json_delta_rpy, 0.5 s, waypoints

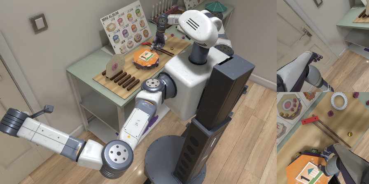R 564 -185 72, -19 72 -67, 18 -65 -74, 17, tips 15 31 124, 23 63 125, 7 63 125, -10 40 66, -22 39 60. L 229 703 223, 0 0 -100, -100 0 0, 96, tips 15 12 123, 21 -106 124, 4 -106 125, -13 -107 122, -28 -104 102. Base. Camera -374 631 925, 55 -41 -72, -58 -81 1

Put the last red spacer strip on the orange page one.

{"right": {"position": {"x": 7.0, "y": -29.3, "z": 16.2}, "rotation": {"roll": -12.2, "pitch": -3.1, "yaw": 0.2}, "thumb": {"thumb_x": 0.2, "thumb_y": -0.5, "thumb_z": -0.1}, "index": {"index_x": -0.2, "index_y": 0.5, "index_z": 0.2}, "middle": {"middle_x": 0.0, "middle_y": -0.2, "middle_z": 0.0}, "ring": {"ring_x": 0.0, "ring_y": 0.0, "ring_z": 0.1}, "little": {"little_x": 0.2, "little_y": 0.1, "little_z": 0.0}}, "left": {"position": {"x": -0.1, "y": -0.2, "z": 0.2}}}
